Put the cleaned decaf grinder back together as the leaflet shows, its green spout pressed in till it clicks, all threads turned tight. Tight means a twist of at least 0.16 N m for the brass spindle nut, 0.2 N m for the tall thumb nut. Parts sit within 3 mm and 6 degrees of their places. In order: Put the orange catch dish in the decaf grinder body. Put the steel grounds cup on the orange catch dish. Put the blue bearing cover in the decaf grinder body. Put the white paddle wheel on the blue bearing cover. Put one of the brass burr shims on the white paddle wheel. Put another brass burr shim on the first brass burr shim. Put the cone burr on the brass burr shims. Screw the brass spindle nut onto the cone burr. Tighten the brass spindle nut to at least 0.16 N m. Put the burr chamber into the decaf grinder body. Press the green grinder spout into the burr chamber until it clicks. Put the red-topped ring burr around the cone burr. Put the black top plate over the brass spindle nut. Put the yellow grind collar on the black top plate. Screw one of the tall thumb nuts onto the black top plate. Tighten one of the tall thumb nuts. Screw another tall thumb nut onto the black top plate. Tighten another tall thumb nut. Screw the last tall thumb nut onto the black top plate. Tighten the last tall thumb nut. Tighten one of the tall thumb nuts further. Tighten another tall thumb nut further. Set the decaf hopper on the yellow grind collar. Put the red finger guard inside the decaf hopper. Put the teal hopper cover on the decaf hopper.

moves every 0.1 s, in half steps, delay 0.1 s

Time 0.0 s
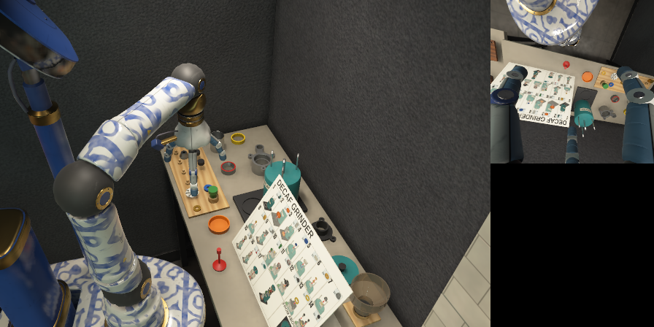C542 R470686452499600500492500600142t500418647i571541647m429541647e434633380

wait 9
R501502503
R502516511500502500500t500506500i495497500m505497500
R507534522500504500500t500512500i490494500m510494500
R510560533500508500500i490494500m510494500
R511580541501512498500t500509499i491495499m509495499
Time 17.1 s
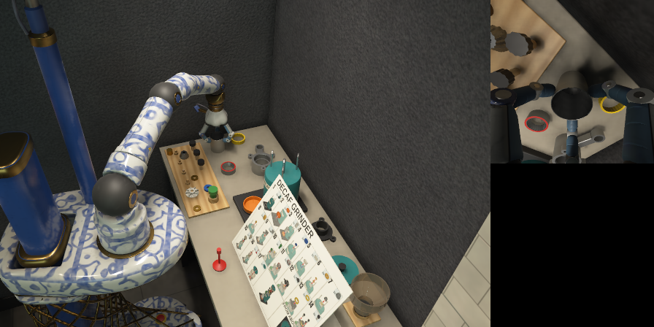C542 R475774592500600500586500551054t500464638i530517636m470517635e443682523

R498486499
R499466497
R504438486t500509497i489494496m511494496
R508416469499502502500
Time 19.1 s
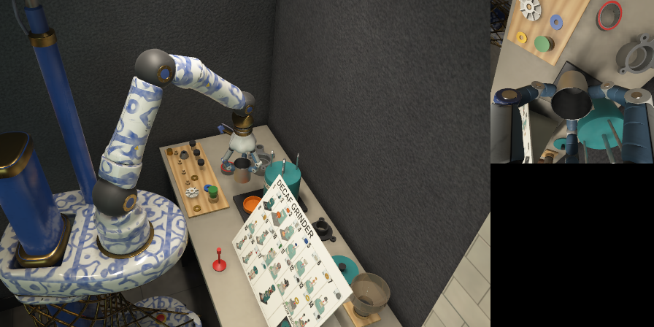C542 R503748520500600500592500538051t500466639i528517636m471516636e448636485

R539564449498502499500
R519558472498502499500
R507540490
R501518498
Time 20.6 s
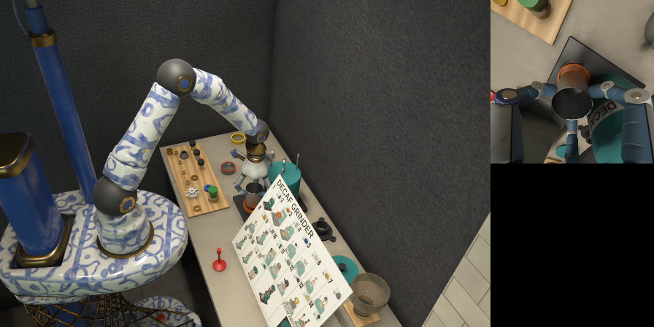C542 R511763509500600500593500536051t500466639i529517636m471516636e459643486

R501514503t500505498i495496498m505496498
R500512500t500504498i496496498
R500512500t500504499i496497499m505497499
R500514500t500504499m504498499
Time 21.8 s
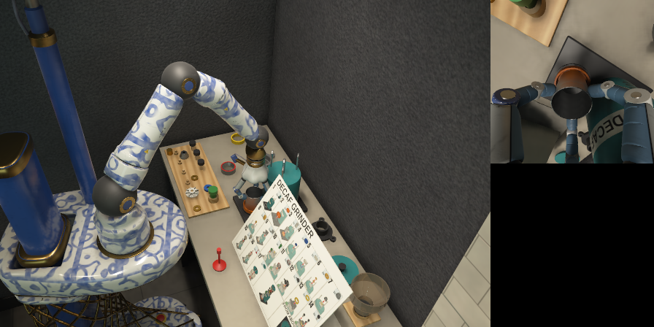C542 R511769510500600500594500534052t500465639i529517637m471517637e461646489

R500496500t500498502i501501502m499501502
R500494500i502501503m498501503
R500492500t500498503i502501504m498501504
R500482500t500496505i504502506m496502506
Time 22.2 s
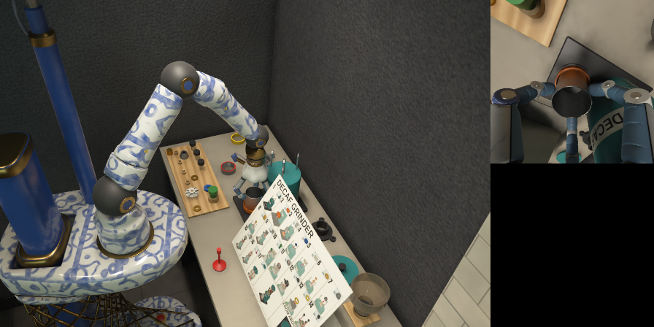C542 R511768510500600500594501533057t500463641i531518639m469518639e461646489

R500472500t500496503i504502504m496502504
R500462500
R501460498m498501500
R501472498t500499499i501501500m499501500
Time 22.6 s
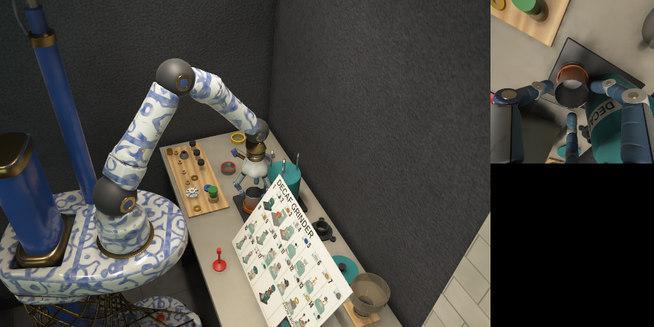C542 R511762510500600500594500534065t500459645i535520644m465520644e459643487

hold
hold
hold
hold
R489482505500494500500t500503497i498499497m502499497
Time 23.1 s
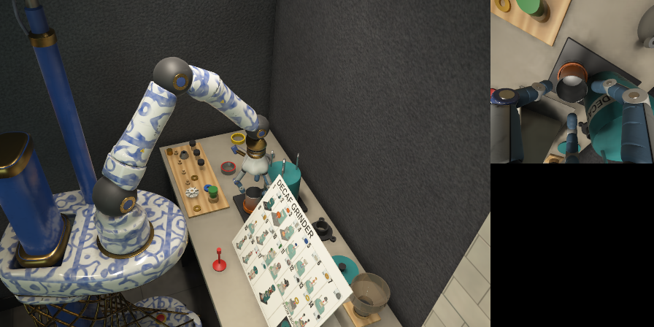C542 R511759510500600500594500534067t500458644i536521644m464521644e457641486

R475464512500484500500t500507493i493496490m507496490
R448462528500472500500t500512489i490494489m510494489
R428476541500462500500t500510495i499499500m502499500
R416494548500458500500t500502500i497498501m503498501
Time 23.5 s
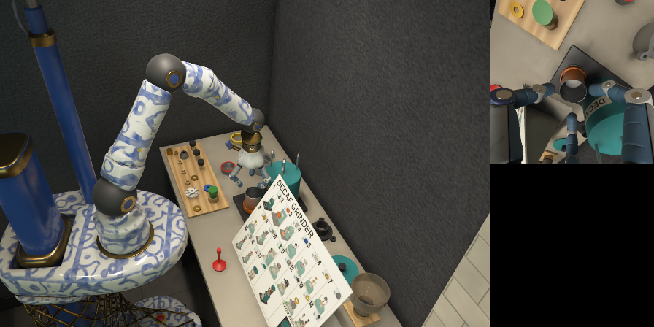C542 R506754513500600500590500544052t500465638i529517636m471517636e452638484

R413510548499458502500t500496502i498499498m502499498
R413524548499456502500t500497498i498499494m502499494
R414534547499456502500t500501495
R421546544502456501500t500504496i499499498m501500498
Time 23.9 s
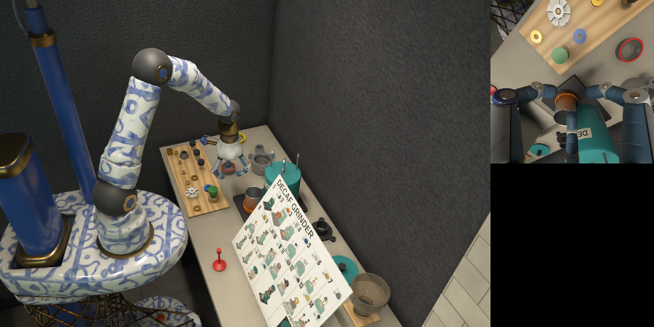C542 R488755522500600499572500569047t500466637i526515634m474515634e445635485

R430558538502458501500
R444568530502458501500t500499501i498499499
R457572522500458500500t500501500i495497498m505497498e508536546
R474562514500466500500i499500500m500499500e512534539
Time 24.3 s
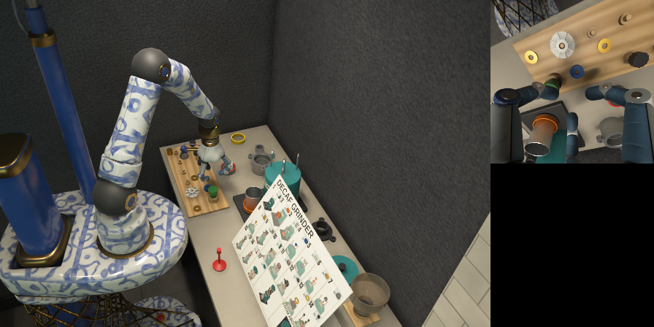C542 R473767530500600500547500589044t500470633i526515632m474515632e444639492

R488548507502478501500t500501499i498499499m502499499e516528527
R497526501502490501500i502501501m498501501
Rt500501500m499501501
hold
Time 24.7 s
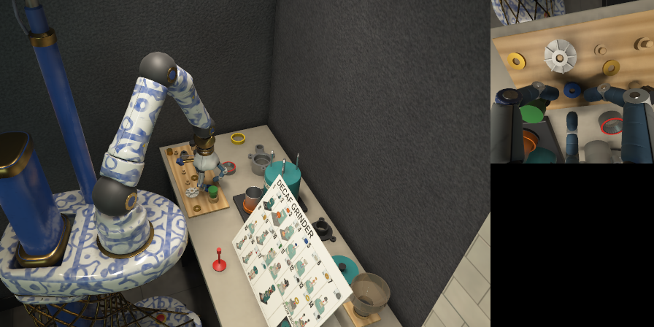C542 R469778532500600500530500595040t500470633i523514631m476514631e446645499

hold
R503512499
R503524499
R503528499
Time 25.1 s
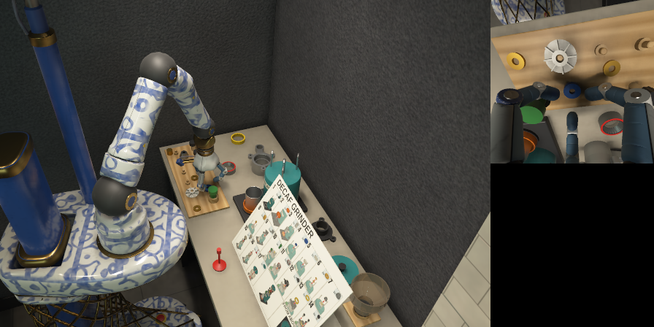C542 R469779532500600500530500595041t500471633i525514632m475514632e447646499

R500526500
R500526500
R500522500
R500512500
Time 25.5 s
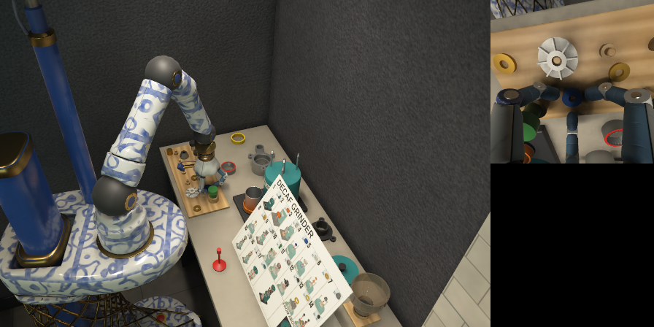C542 R469785532500600500530500595041t500471633i525514632m475514632e449650502

hold
hold
R501500498
Rt500503500i498499500m502499500
Rt500506500i496498500m504498500
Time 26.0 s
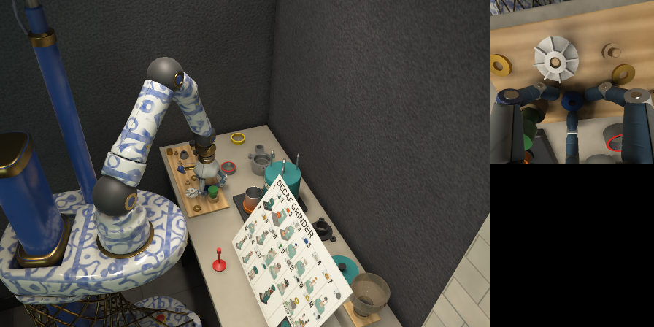C542 R470786532500600500530500595041t500471633i525514632m475514632e449651503

hold
Rt500504500i496498500m504498500
Rt500503500i496498500m504497500
Ri496498500m504497500
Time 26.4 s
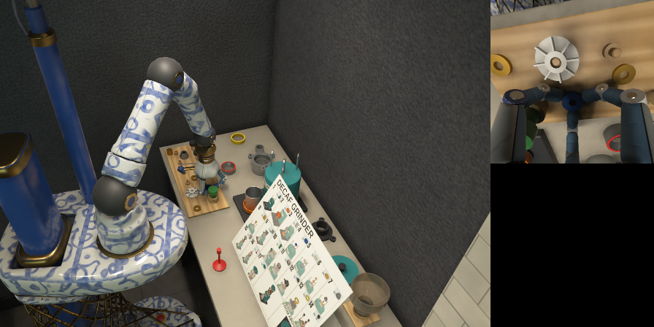C542 R470786532500600500530500595032t500477633i521512632m479513632e449651503

Rt500503500i496498500m504497500
Rt500499500i499500500m501500500
Rt500501498i497498498m503498498
Rt500502498i496498497m504498497
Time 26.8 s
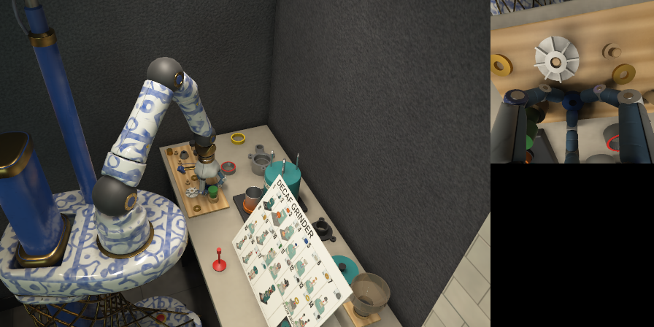C542 R470786532500600500530500595028t500478633i519511633m481511633e449651503

R500496500t500504498i495497497m505497497
R500476500
R503452499t500503499m505498498
R508422498500504500500
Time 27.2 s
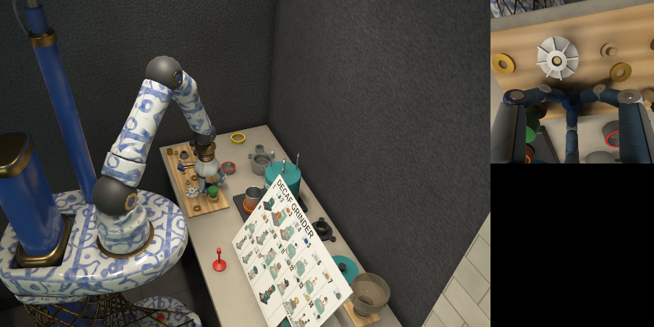C542 R470784532500600500530500595026t500479632i519511632m482510632e449649502

R514400497500510500500
R524392497500512500500
R533392493499512502500
R547396490499514502500
